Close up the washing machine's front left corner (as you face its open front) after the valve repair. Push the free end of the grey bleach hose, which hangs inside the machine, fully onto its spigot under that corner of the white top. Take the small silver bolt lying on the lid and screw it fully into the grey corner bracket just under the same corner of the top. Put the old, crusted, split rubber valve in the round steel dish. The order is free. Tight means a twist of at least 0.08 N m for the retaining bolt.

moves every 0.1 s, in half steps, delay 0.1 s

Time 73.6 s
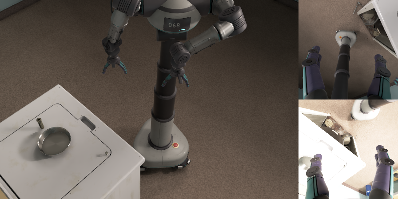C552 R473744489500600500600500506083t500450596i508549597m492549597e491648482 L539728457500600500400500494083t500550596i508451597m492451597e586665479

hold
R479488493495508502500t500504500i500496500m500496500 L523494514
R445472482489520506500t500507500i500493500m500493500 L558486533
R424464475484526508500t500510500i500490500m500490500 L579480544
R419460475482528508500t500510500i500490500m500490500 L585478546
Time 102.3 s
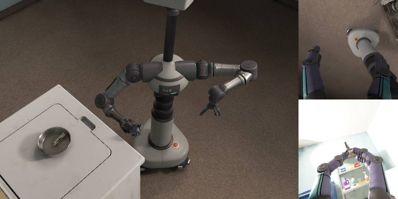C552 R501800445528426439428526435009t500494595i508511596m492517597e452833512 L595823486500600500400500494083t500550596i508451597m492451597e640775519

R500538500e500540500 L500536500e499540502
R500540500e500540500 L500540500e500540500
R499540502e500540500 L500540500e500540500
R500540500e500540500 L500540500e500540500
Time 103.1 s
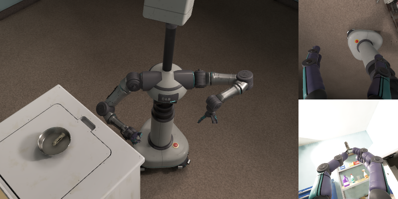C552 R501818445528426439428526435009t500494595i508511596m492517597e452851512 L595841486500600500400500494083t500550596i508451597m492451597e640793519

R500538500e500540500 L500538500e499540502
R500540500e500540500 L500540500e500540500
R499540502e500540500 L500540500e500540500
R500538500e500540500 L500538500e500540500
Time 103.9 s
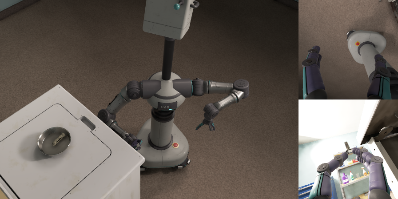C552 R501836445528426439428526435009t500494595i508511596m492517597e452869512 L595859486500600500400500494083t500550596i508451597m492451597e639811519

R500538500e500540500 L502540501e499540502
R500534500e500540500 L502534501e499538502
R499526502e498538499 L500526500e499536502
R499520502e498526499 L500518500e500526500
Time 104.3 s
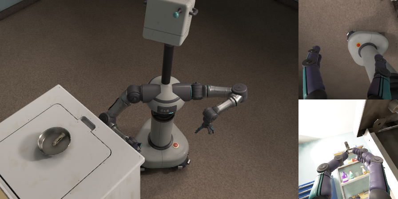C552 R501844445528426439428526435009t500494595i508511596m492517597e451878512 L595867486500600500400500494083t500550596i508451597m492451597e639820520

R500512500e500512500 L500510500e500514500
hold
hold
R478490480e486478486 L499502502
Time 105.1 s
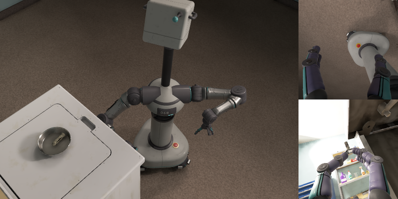C552 R492842437528426439428526436009t500494595i508511596m492517597e446869506 L595869487500600500400500494083t500550596i508451597m492451597e640822520

R453478457e489460478
R471486475500500500500
R490494492
L500500500
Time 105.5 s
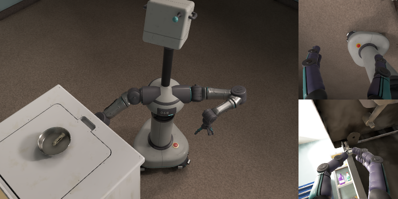C552 R484838429528426439428526436009t500494595i508511596m492517597e444864503 L595869487500600500400500494083t500550596i508451597m492451597e640821520

hold
R501500498
R507494483501504498500
R511486468502510496500e519500471
R513484462502512496500e522496463
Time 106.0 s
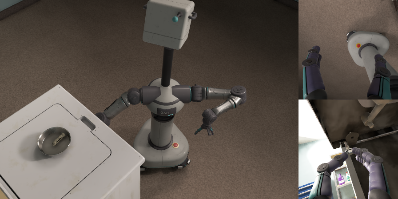C552 R484837426525426438426527438009t500494595i508511596m492517597e447864500 L595869487500600500400500494083t500550596i508451597m492451597e640821520

R514484460502512496500e523496464
R513484462502510496500
R513484464502510496500
R509486473501508498500
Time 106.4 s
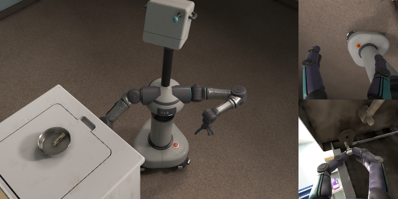C552 R487834418518426435422529445009t500494595i508511596m492517597e452864493 L595869486500600500400500494083t500550596i508451597m492451597e640821520

R504488484501504498500
R503488493e504490491
R502488496500502500500e499486493
hold
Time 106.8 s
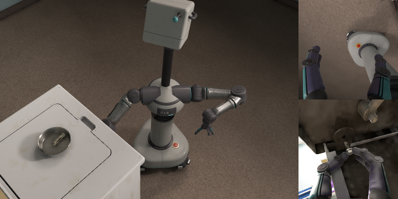C552 R488831414515426435421531447009t500494595i508511596m492517597e454862490 L595869486500600500400500494083t500550596i508451597m492451597e640821520

hold
R499498502
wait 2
R498498499
R498494499
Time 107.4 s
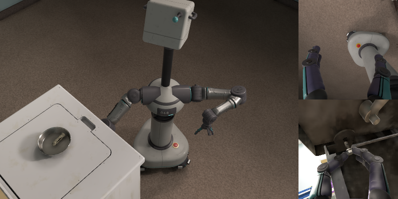C552 R488830414515426435420530448009t500494595i508511596m492517597e453862490 L595869486500600500400500494083t500550596i508451597m492451597e640822520

R498494499
R498494499
R500492500
R500492500
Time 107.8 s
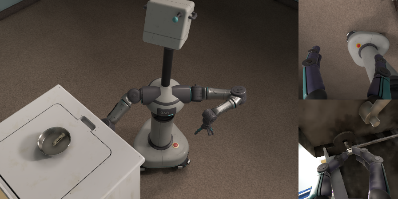C552 R488829414515426435420530448009t500494595i508511596m492517597e453861490 L595869486500600500400500494083t500550596i508451597m492451597e640822520

R500492500
R500492500
R499492502
R499492502
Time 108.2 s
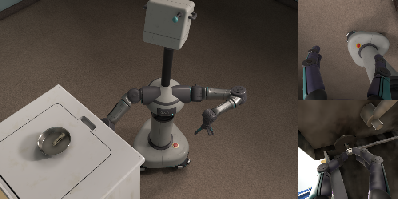C552 R488827414515426435420530448009t500494595i508511596m492517597e453861490 L595869486500600500400500494083t500550596i508451597m492451597e640822520

hold
hold
R500500500
R500502500
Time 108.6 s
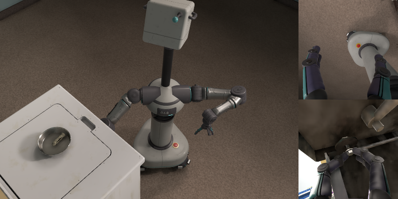C552 R488827414515426435420530448008t500495594i508512595m492517597e453861490 L595869486500600500400500494083t500550596i508451597m492451597e640822520

R503502499496500500500
R503502499494500500500
R502502501496498498500
R502500501
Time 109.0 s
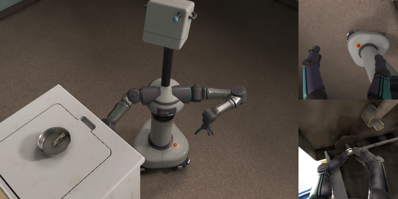C552 R488827414515424437421529447008t500495594i508512595m492517597e454861489 L595869486500600500400500494083t500550596i508451597m492451597e640822520

hold
hold
R498498499504500502500
R497498501505500504500
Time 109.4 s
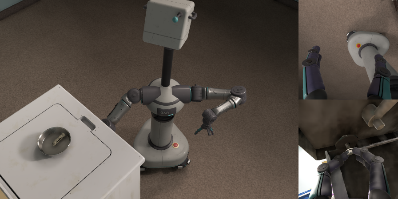C552 R488828414515424437421529446008t500495594i508512595m492517597e454861489 L595869486500600500400500494083t500550596i508451597m492451597e640822520

R497498501503500503500
hold
R500498500
hold
hold
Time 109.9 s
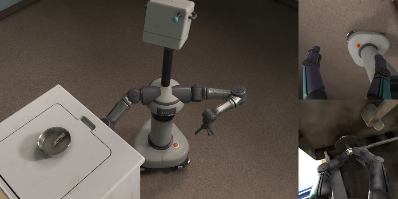C552 R488827414516426435420529447008t500495594i508512595m492517597e453860490 L595869486500600500400500494083t500550596i508451597m492451597e640822520

hold
R500498500
R500496500
hold
R500494500
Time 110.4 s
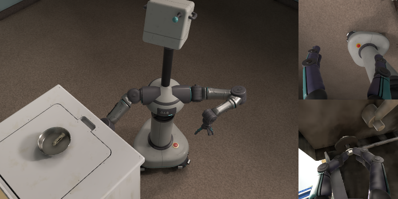C552 R488827414516426435420529447008t500495594i508512595m492517597e453860490 L595869486500600500400500494083t500550596i508451597m492451597e640822520

hold
hold
R499496502500488500500
R497498501500474500500
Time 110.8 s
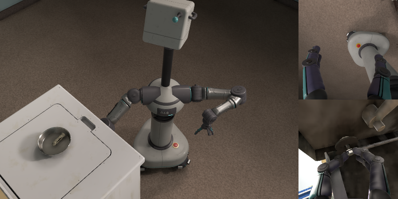C552 R488827414519426436423529444008t500495594i508512595m492517597e452860490 L595869486500600500400500494083t500550596i508451597m492451597e640822520

R498498499500468500500
R500498500500468500500
R499498502500468500500
R499496502500468500500
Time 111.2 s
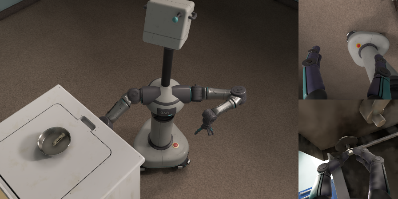C552 R488827415533426442438529427008t500495594i508512595m492517597e451856490 L595869486500600500400500494083t500550596i508451597m492451597e640822520

R498496499500470500500
R498496499500472500500
R500496500500482500500
hold
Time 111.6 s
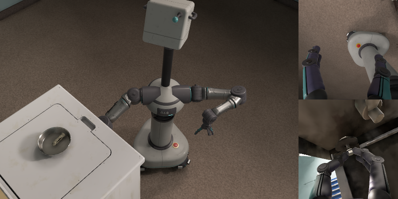C552 R487827415544426449454530416008t500495594i508512595m492517597e451853489 L595869486500600500400500494083t500550596i508451597m492451597e640822520

hold
R502498501
R502500501
R500502500
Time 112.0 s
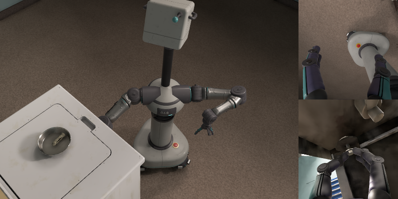C552 R487827415544426450454529416008t500495594i508512595m492517597e451853489 L595869486500600500400500494083t500550596i508451597m492451597e640822520

R500502500
hold
hold
R500502500
R500504500
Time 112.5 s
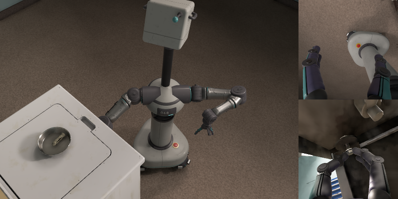C552 R487828415544426450454529416008t500495594i508512595m492517597e451853489 L595869487500600500400500494083t500550596i508451597m492451597e640822520

hold
hold
hold
R500502500500512500500e500514504
R502504501500526500500
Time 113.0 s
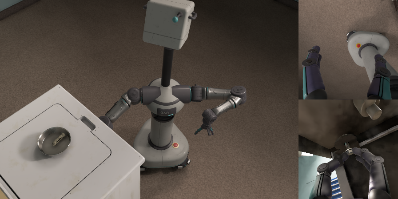C552 R487828415543426449453529417008t500495594i508512595m492517597e451855489 L595869486500600500400500494083t500550596i508451597m492451597e640821520

R502506501500530500500
R502508501500532500500
R501508498500532500500
R501506498500532500500
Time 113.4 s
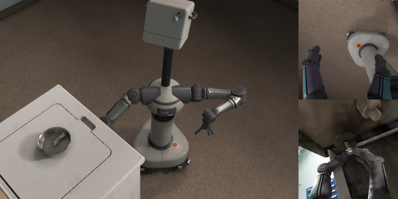C552 R488830414530426440435529430008t500495594i508512595m492517597e452859490 L595869486500600500400500494083t500550596i508451597m492451597e640821520

R502502501500532500500
R502502501500530500500
R500502500500518500500
R500500500
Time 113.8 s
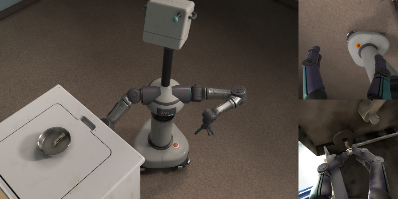C552 R488831414516426435421530447008t500495594i508512595m492517597e453862490 L595869486500600500400500494083t500550596i508451597m492451597e640821520

hold
hold
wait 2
R500494500
R501490503
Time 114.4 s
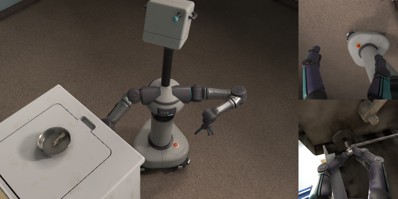C552 R488830414516426435420529447008t500495594i508512595m492517597e453861490 L595869486500600500400500494083t500550596i508451597m492451597e640821520

R501490503
R500490500
R500490500
R500492500
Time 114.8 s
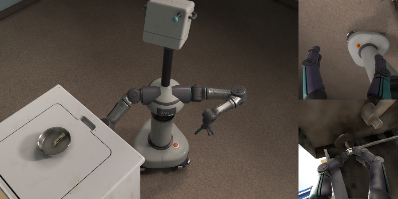C552 R488828414516426435420529447008t500495594i508512595m492517597e453861490 L595869486500600500400500494083t500550596i508451597m492451597e640821520

Re502506501
R500498500
hold
hold
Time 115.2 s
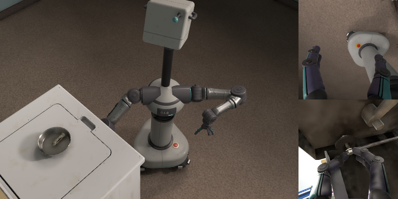C552 R488827414516426435420529447008t500495594i508512595m492517597e453861490 L595869486500600500400500494083t500550596i508451597m492451597e640822520

R499498502
hold
R499496502
hold
R500496500
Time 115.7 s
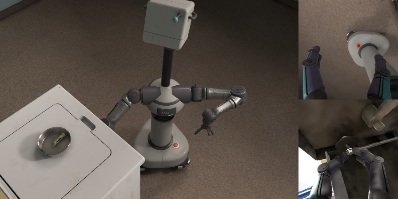C552 R488827415516426435420529447008t500495594i508512595m492517597e453861490 L595869486500600500400500494083t500550596i508451597m492451597e640822520

R500496500
hold
hold
R499498502500486500500
